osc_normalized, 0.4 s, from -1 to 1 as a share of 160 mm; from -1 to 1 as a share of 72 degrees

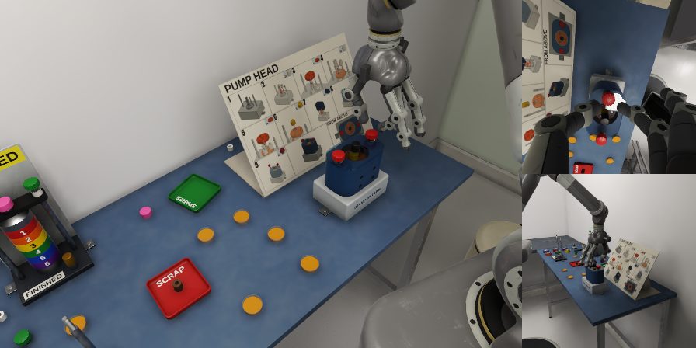R 558 -139 203, -3 -1 -100, -92 -39 3, 27, tips 0 -27 174, 30 95 176, 0 24 177, -30 96 176. Base. Camera -13 329 703, 70 -23 -68, -37 -92 -7

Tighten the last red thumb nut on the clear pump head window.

[-0.023, 0.075, 0.263, -0.001, 0.003, 0.572, 0.58, 0.000, -0.011, 0.007, 0.000, 0.169, -0.105, 0.000, 0.023, 0.004, 0.000, 0.167, -0.108, 0.000, 0.000, 0.000]
